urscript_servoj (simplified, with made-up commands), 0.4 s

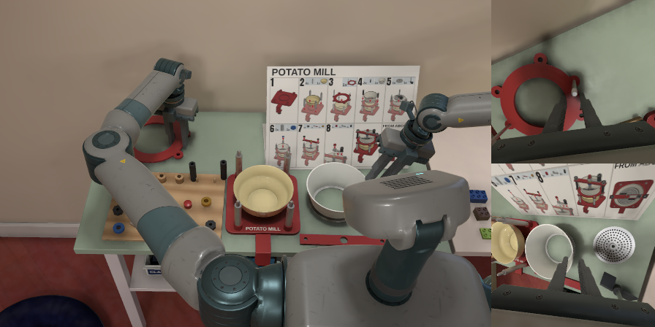R joints 117 37 -125 118 -71 48 -113, 529 -114 109, -1 31 -95, 1 -95 -31, 26. L joints 84 45 -90 64 89 -84 7, 727 435 21, -1 -1 -100, -22 -98 1, 32. Torso joints 615. Base. Camera -299 214 1131, 65 1 -76, 3 -100 1
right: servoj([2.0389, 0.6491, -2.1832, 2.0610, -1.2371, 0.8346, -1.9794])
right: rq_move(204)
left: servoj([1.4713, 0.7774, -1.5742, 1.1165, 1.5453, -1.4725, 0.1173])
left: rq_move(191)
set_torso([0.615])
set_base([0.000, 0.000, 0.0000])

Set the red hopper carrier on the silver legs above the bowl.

right: servoj([2.0427, 0.6503, -2.1813, 2.0622, -1.2336, 0.8376, -1.9799])
left: servoj([1.6078, 0.8251, -1.5876, 1.3403, 1.5896, -1.5822, 0.2774])
left: rq_move(214)
set_torso([0.613])
set_base([0.000, 0.000, 0.0005])
